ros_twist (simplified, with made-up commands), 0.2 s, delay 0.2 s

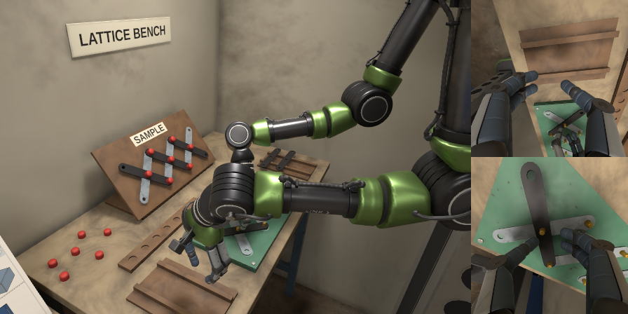R 405 65 40, 1 -3 -100, 66 -75 3, 33, tips 0 -25 145, 12 25 147, -12 25 147. L 374 305 95, -1 0 -100, 98 -21 -1, 35, tips 0 26 145, 12 -26 147, -12 -26 146. Base. Camera 119 702 613, 39 -79 -47, -88 -46 5

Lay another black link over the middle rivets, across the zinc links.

right_twist: {linear: {x: 0.012, y: -0.239, z: 0.004}, angular: {x: -0.02, y: 0.00, z: -1.18}}
right_gripper: {position: 0.034}
right_thumb: {thumb_x: 0.000, thumb_y: 0.000, thumb_z: 0.000}
right_index: {index_x: 0.000, index_y: 0.000, index_z: 0.000}
right_middle: {middle_x: 0.000, middle_y: 0.000, middle_z: 0.000}
left_twist: {linear: {x: 0.000, y: 0.000, z: 0.000}, angular: {x: 0.00, y: 0.00, z: 0.00}}
left_gripper: {position: 0.035}
left_thumb: {thumb_x: 0.000, thumb_y: 0.000, thumb_z: 0.000}
left_index: {index_x: 0.000, index_y: 0.000, index_z: 0.000}
left_middle: {middle_x: 0.000, middle_y: 0.000, middle_z: 0.000}
cmd_vel: {linear: {x: 0.000, y: 0.000}, angular: {z: 0.00}}
